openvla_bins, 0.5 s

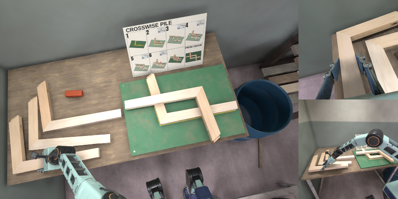R -535 316 978, -69 34 64, -18 -94 29, 50. Base. Camera 1061, -2 -28 -96

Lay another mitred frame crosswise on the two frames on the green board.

128 128 127 130 127 128 74 128 128 128
